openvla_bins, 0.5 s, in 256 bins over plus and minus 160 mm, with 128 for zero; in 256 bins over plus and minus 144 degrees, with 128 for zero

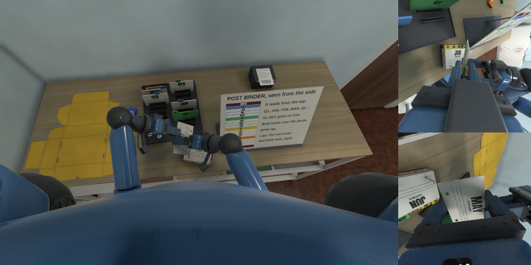R -61 44 744, -73 2 68, -67 -20 -71, 89. L -95 -1 719, 67 19 71, 73 -2 -68, 20. Base. Head 0 66. Camera 855, 0 -41 -91

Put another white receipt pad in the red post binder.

141 130 147 115 135 138 215 113 82 130 134 125 138 43 128 128 128 128 128
